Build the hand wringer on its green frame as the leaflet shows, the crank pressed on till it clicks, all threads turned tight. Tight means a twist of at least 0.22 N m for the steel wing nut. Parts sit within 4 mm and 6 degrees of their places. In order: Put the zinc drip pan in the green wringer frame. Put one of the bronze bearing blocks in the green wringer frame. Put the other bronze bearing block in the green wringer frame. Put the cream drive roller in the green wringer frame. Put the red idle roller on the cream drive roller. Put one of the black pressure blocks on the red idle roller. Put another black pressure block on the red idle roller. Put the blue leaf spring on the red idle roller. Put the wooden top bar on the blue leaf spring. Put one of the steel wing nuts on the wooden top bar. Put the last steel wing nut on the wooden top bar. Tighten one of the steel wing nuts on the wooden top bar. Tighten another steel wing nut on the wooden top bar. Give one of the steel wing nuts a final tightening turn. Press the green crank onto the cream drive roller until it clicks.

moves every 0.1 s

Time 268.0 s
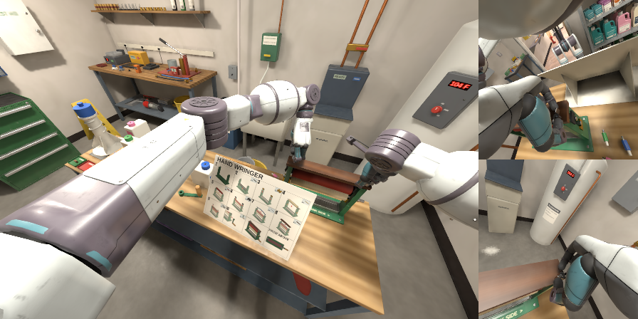C543 R623621345499600501592500538010t525537633i526580635m508554593e666571242 L560621383501600500503500600010t524464633i526420635m509446593e480556345

Rt500500499
R501500501t499499500i499501500 Lt500501500i500500499
R501491501500495500500t499496500i499504500e503491496 L500492501500494501500t500503500i500497500
R500479500500486500500t499496500e506483488 L499479501500486500500
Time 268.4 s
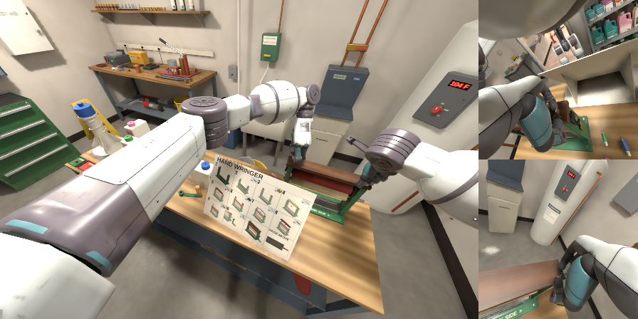C544 R622620345500600500591500541012t524535633i526581635m508554593e666570241 L560621383500600500499500600012t524464633i526419635m509446593e478556345

R500479500500471500500i500502500e511476471 L499479500501471500500i500497500
R499491499500455501500t500499500 L498490499500455500500e444501510
R499499498500450501500 L498500499499450499500e436507508
R500499499501452501500 L499499501499452498500
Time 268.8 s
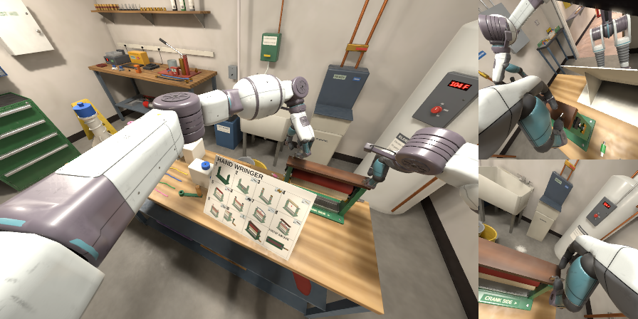C543 R623615346501600499554501584015t524533633i526583635m508554593e671559227 L560615384499600501445498584015t524466633i526416635m509446593e459555349

R501500500501456502500 L500500500499455498500e443500502
R501501500501461502500 L500501500499460498500i500501500
R501500500501465502500 L500499500500464498500e459488499
R501501500501466502500t500501500i500498500 L500500500500466498500t500499500e466477499
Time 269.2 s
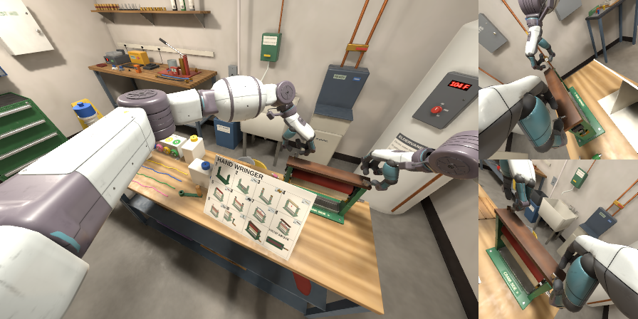C544 R622615345501600499496501600015t524533633i526583635m508554593e673553216 L560615383499600500407499537015t524467633i526417635m509446593e439552349

R501500501501468502500t500501500i500499500 L500500500500469498500t500499500e474467499
R501500500501471502500t500504499i500496499m500500499 L500501500500471499500t500496499i500503499m500500499
R501500501500472501500t500501500i500499500m500500501 L500501500500472499500t499500500i500501500m500500501
R500501501500473501500 L499501500501472499500t500500499m500500501e493464497
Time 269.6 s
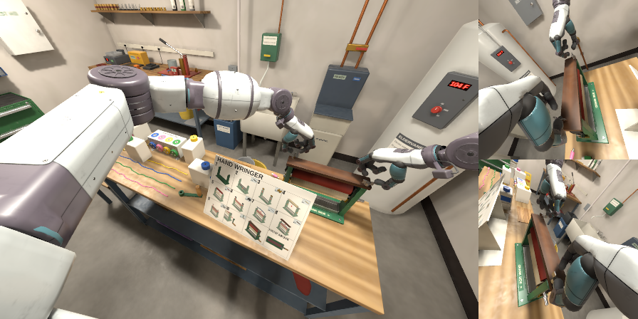C543 R623615345501600500453500588011t524535633i526580635m508554592e673553217 L560615383500600500400500493011t524464633i526419634m509446592e431539348

R499501501500473501500t500504499i501496499m500500498 L499501500501473499500t501496499i501505499m500500498
R501500500500474501500t500500501i500499500m500501500 L500499500501474499500t500499500i500501500m499500500e502470497
R500501499499474501500t500501500i500499500m500501500 L500501499500474500500t500498499i500503499m500500499e501491499
R500500500499474500500i500502501m500500501 L500500499500474500500t500501501i500498501m500500501e498509501
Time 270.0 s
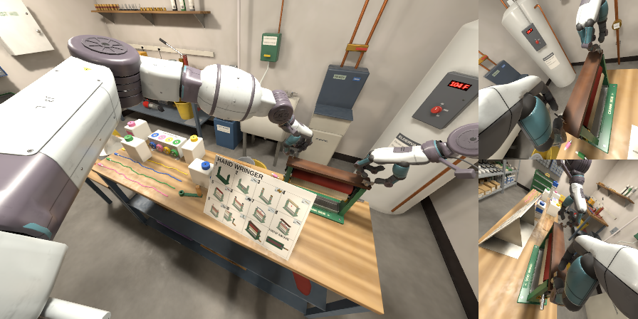C543 R623615346499600501422499563010t524536633i526579635m508555592e672557223 L560615383500600500411500455009t524463632i526421634m508446592e431528347

R500500501500470500500i500501500 L500500500500470500500t500501501i500499501e498527503
R500501501500464500500 L500501501500464500500e502543504
R500500501499460499500 L500500501501459500500e512543503
R501500501499455499500 L501499501501454500500
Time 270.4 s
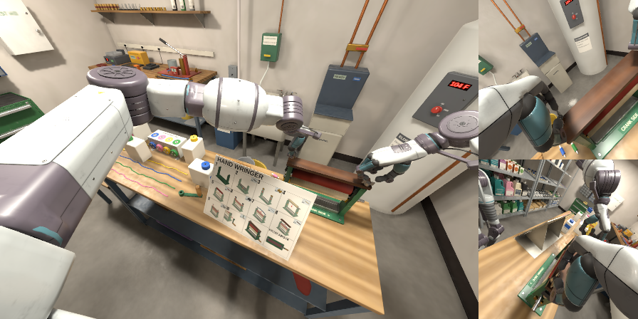C544 R623615345499600501401499516010t524536633i526580635m509554593e669563236 L560615383501600499445500416010t524464633i526420635m508446593e432542348

R501500501499450499500e484513553 L502499500501450501500
R501502500499446499500 L501501499500447501500e552505503
R501501501499446498500 L501502499500446501500
R500510501499463498500e486503534 L500510500501463502500
